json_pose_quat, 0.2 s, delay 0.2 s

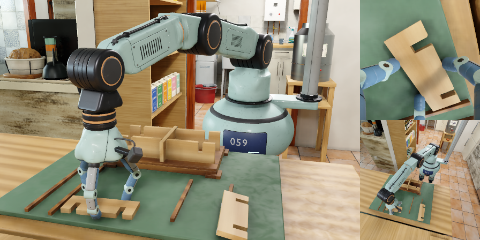R 665 -231 27, 0 0 -100, 58 -82 0, 67, tips 0 -39 146, 37 21 147, -37 20 146. Base. Camera 1211 52 358, -93 -23 -27, -24 97 0
{"arm": {"position": [0.665, -0.231, 0.027], "rotation": [0.002, -0.953, -0.302, 0.000], "gripper": 0.067, "thumb": [0.000, -0.039, 0.146], "index": [0.037, 0.021, 0.147], "middle": [-0.037, 0.020, 0.146]}, "base": [0.000, 0.000, 0.000]}

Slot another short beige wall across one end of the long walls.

{"arm": {"position": [0.665, -0.230, 0.037], "rotation": [0.004, -0.953, -0.302, 0.000], "gripper": 0.049, "thumb": [0.000, -0.035, 0.146], "index": [0.031, 0.017, 0.146], "middle": [-0.031, 0.018, 0.145]}}
